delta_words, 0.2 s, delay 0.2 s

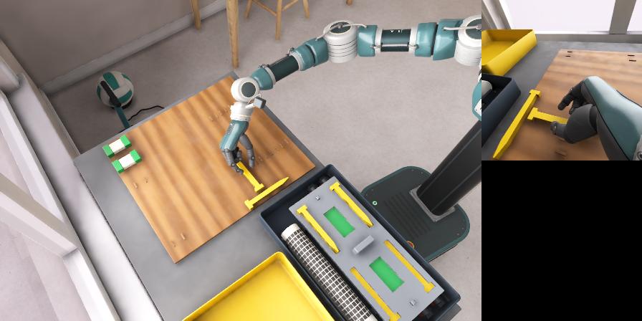R -13 957 527, 39 74 -54, -81 0 -59, 12, tips 15 28 125, 15 66 125, 6 43 74, -10 41 66, -21 39 59. Base. Camera 1005, -2 87 50, 100 3 0

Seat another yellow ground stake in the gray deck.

R down 17 near 1 tipaway 1 open 1t501500500i500499500m500500500r500500499l500500500 B500500500
